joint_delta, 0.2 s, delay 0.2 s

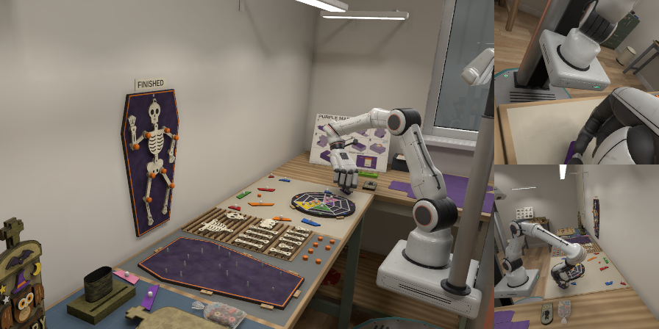R joints 29 28 83 -41 132 144, 469 -219 14, -1 -1 -100, -75 66 0, 0, tips 24 51 154, 26 81 156, 9 62 94, -14 59 84, -31 57 76. Torso joints 306. Base. Camera -127 1537 641, 52 -81 -28, -83 -56 5

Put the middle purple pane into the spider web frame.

R453467502388568349501t500504499i501497499m500501499r500501500l501501499 B500500500
